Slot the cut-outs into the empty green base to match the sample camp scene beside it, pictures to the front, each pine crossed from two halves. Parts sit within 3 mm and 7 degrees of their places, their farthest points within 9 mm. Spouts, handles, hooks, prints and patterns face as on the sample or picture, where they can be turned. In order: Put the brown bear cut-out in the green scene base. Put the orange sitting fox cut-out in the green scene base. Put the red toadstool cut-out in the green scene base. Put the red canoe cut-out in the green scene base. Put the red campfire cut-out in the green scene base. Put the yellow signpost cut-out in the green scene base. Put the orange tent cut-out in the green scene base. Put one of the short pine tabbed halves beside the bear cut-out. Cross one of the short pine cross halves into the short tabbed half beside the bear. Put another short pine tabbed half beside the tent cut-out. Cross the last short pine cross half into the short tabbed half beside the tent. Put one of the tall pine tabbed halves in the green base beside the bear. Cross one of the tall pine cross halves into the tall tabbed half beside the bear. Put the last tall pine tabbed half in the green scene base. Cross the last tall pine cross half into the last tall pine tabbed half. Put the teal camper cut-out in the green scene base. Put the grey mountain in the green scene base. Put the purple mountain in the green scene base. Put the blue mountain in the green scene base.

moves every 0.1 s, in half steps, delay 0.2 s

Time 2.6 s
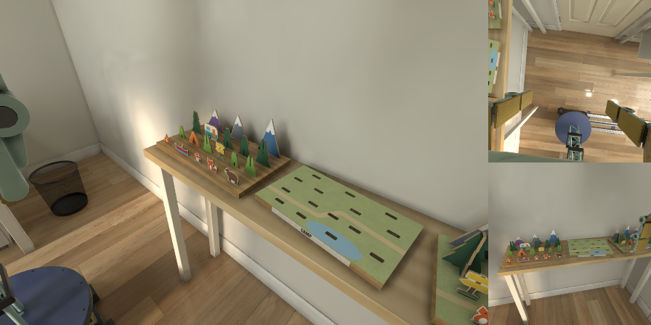C533 R450524262500600500432500426176e398337292

hold
B500500504
B500501515
B500502530
B500504544
B500504557
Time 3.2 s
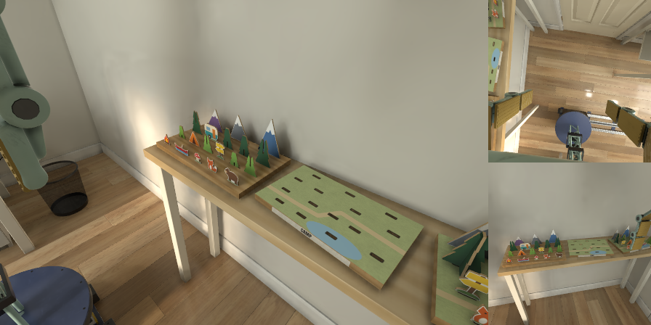C533 R452524265500600500434500425176e399337293

B500505566
B501505573
B501505576
B501505576
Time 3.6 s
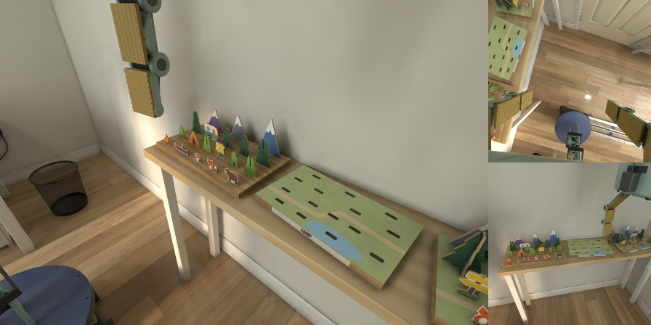C533 R466524293500600500448500415176e408337310

B501505572
B502504565
B502503555
B501503543
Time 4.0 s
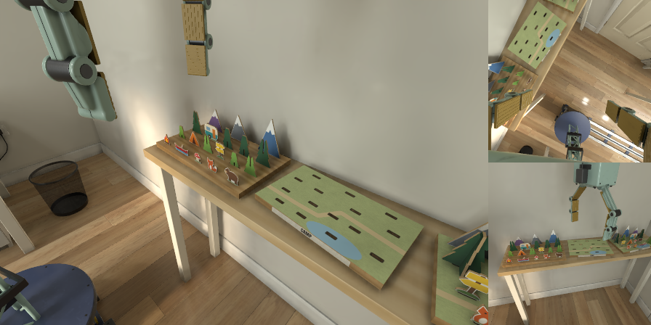C533 R476524331500600499467499405176e416337335

B500502529
B500501514
hold
hold
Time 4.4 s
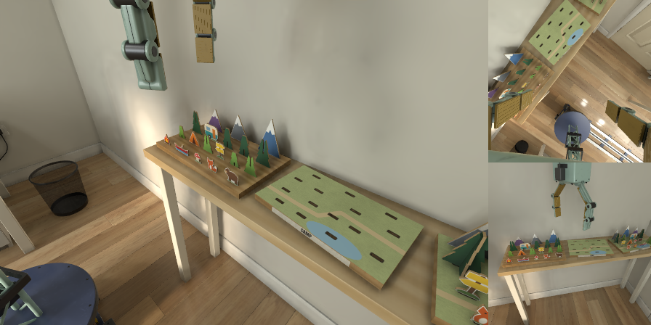C533 R478524351500600499478499402176e418337351

hold
hold
hold
R503508506500504500460
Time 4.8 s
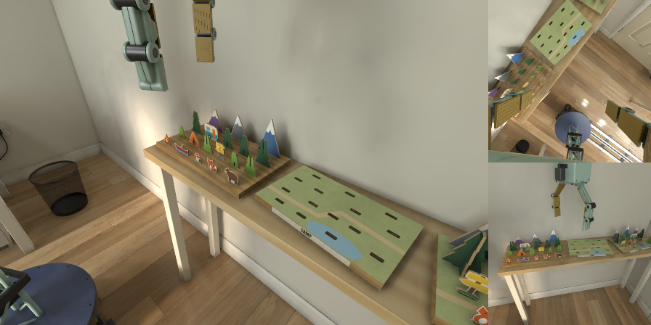C533 R478524351500600500478500402176e418337351

R507518516500508500460
R515534530500514500460
R522550542500520500460
R527566557500526500460
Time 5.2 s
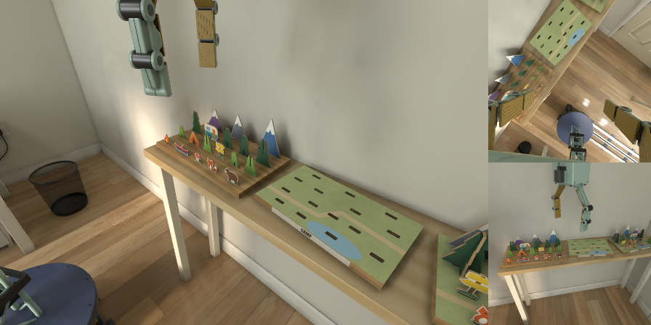C533 R479526353500600500474500403162e419339352

R533576567501532498460
R533580567501534498460
R532582565501532498460
R530586561501528498460
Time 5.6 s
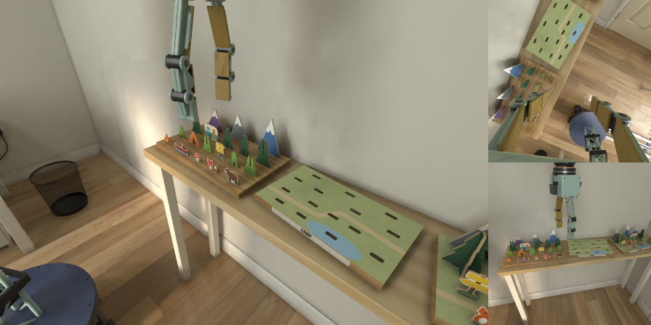C533 R484540365499600500455499411104e430349360

R527590557500526496460
R523596548502524497460
R519600539502520497462
R513598526502512497500
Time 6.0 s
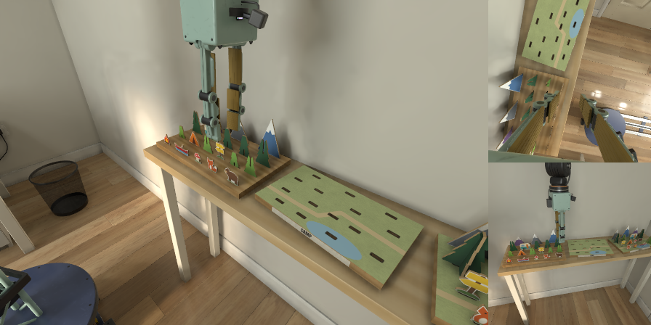C533 R490558377499600499438498422046e442364370

R506588517502506497500
R503568506
R502548501502502497500
R500528500
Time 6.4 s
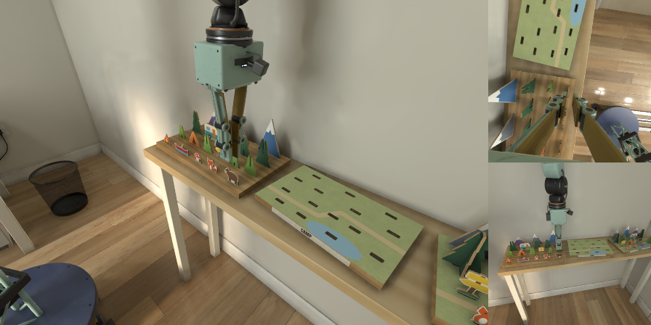C533 R493578383498600499431498427016e452381376

R500516500
hold
hold
hold
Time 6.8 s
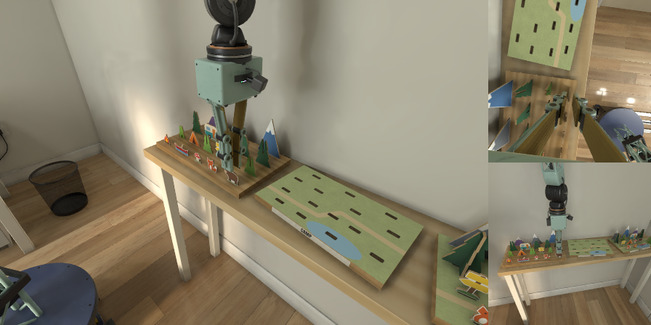C533 R493584383499600500431499428016e456387376

R500512500
R500524500
R503538499
R503542499501500498500
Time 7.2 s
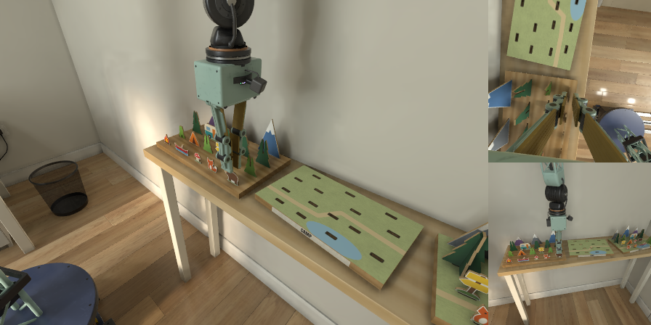C533 R493585383500600500431499428016e456388376

R503536499
R500524500
R502510501
hold
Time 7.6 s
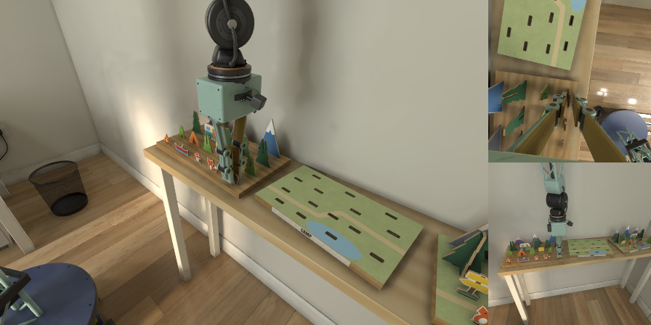C533 R493593382500600500431500428016e460395376

hold
hold
R498500499500500500484
hold
R500500500
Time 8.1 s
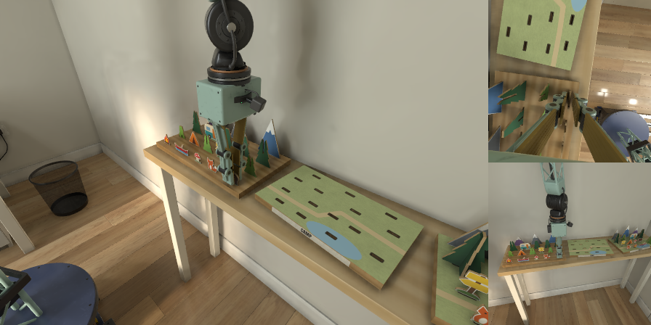C533 R493594382500600500431500428016e460396377

hold
hold
hold
hold
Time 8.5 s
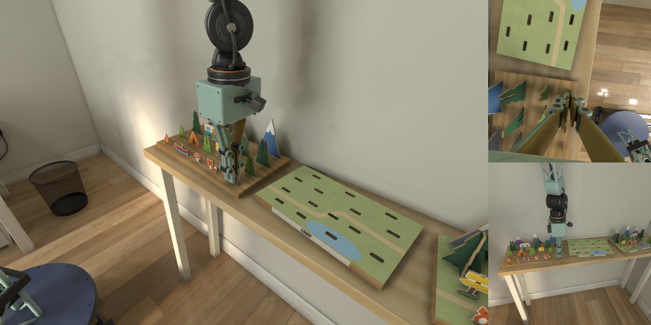C533 R493594382500600500431500428003e460396377

hold
R500488500
R500472500
R504446498
R514428492
R536428477
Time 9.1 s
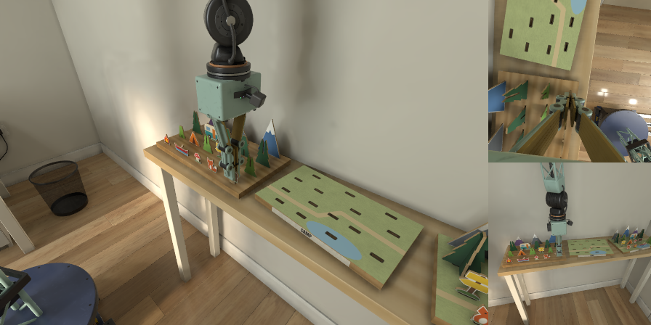C533 R493590382501600500431500428003e459394376

R561440461
R584464447501502503500
R595482439500504500500
R600496438499506497500
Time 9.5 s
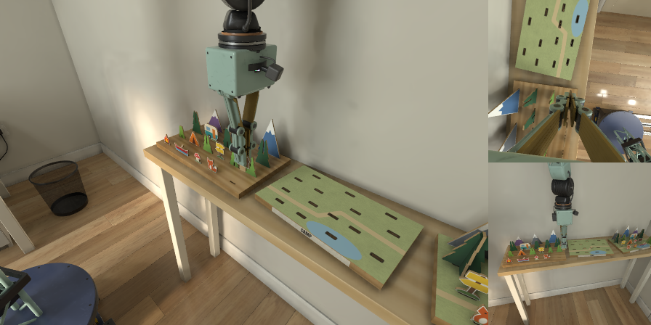C533 R502576377500600500431500428003e455384372

R603498437498506496500
R600496438498504496500
R600498438498504496500
R600498438499506495500
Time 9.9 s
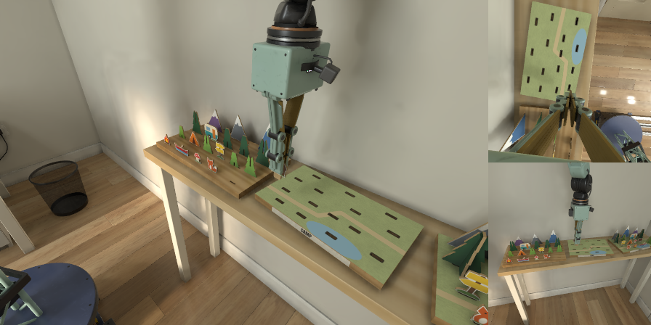C533 R523574364498600500428499431003e459390361

R600498438499506495500
R599498440
R597500440499504495500
R581518452
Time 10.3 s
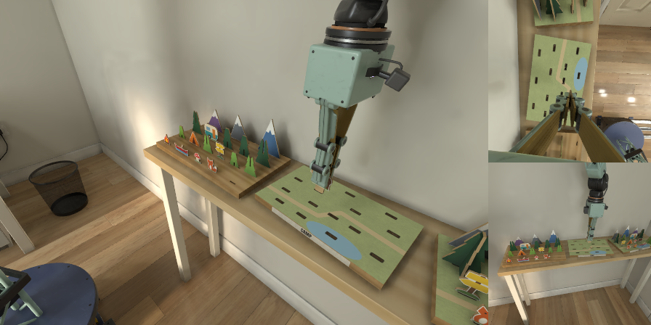C533 R543573351498600500426499433003e464400352

R560536463
R534548481
R514546492
R503534499
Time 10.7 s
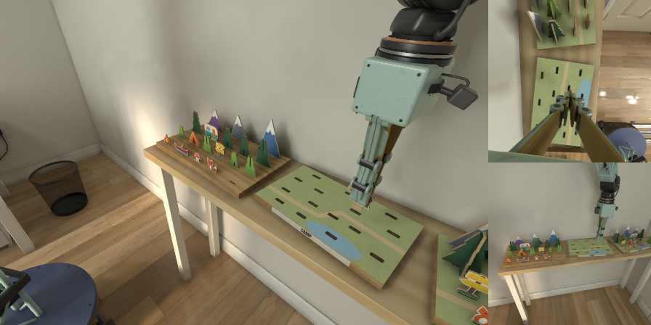C533 R559577342498600500425499434003e469415345

R499522502
hold
hold
hold
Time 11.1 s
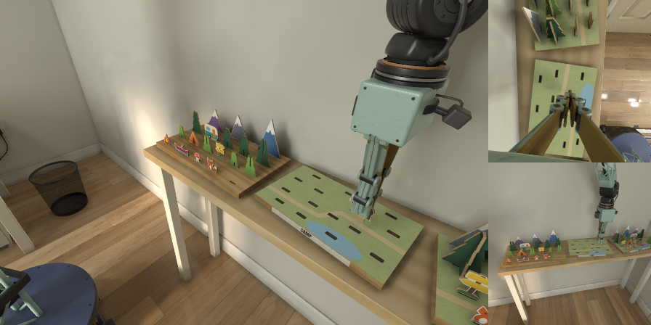C533 R559583341500600500425500434003e471420345

R499514502
R499528502
R500536500
R500530500
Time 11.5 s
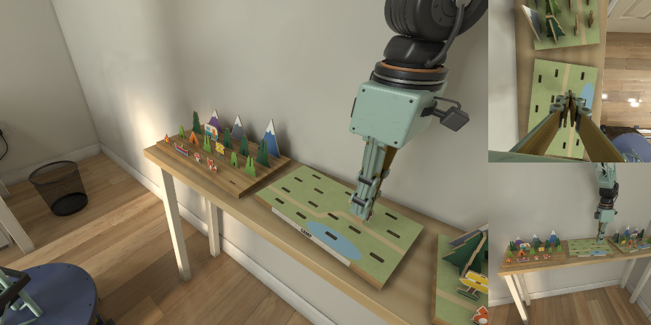C533 R559585342500600500425500434003e471421345

R500526500
R500524500
R500524500
R500524500
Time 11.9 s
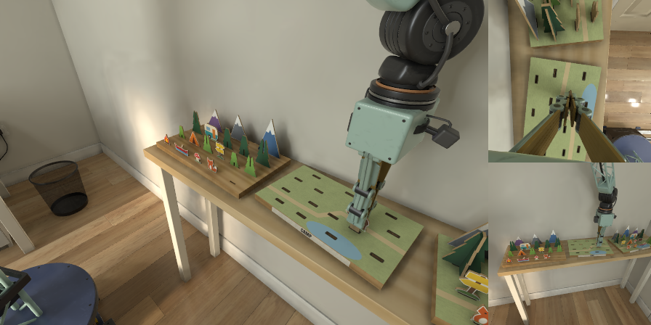C533 R559591342500600500425500434003e472426345

R500514500
R498502499
hold
hold
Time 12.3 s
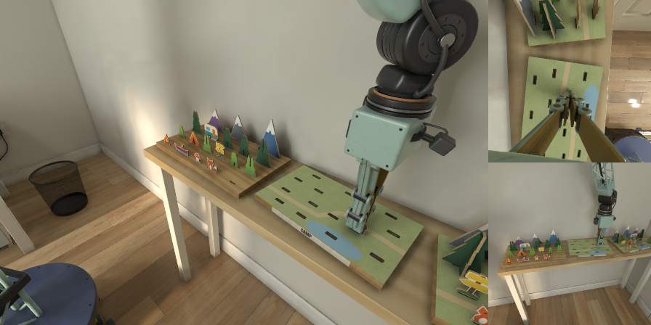C533 R559594342500600500425500434003e473429345

R499502502500500500510
hold
hold
R500500500
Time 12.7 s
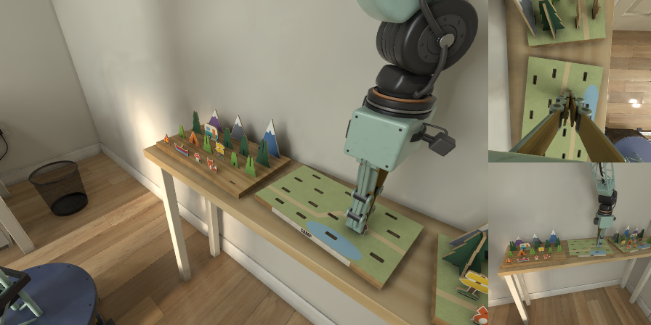C533 R559594342501600500425501434004e473428345

hold
hold
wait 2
R500488500
R500474500
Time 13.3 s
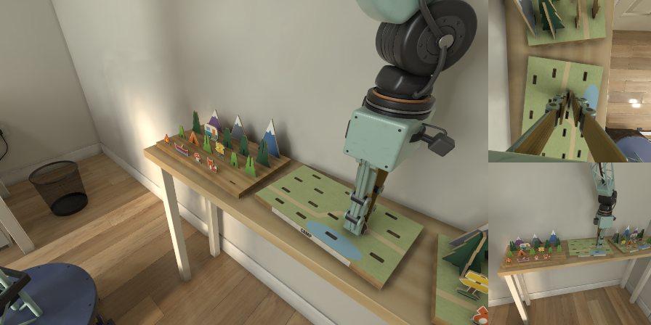C533 R559594342501600500425500434016e473428345

R500450500
R494434503
R477430517
R453436533
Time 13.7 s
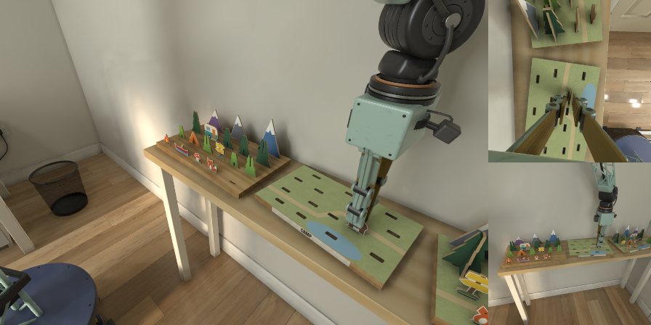C533 R559587342501600500425501434016e472424345

R430456550
R413472559500498504500
R407486562500496504500
R408494564
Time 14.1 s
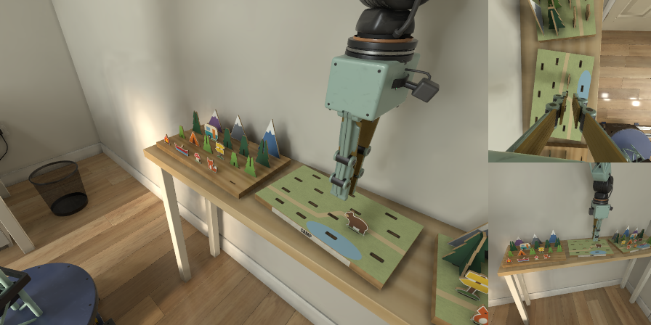C533 R548576349502600500425502434016e467407349

R405498565500496504500
R405500565501496505500
R406500563501496505500
R409498563501496505500
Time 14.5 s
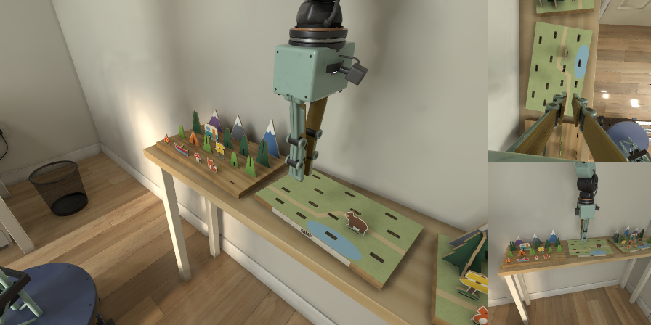C533 R529574363502600499427501432016e461393358

R408498564500496504500
R405500565500496504500
R406500563501496505500
R408500564502496504500
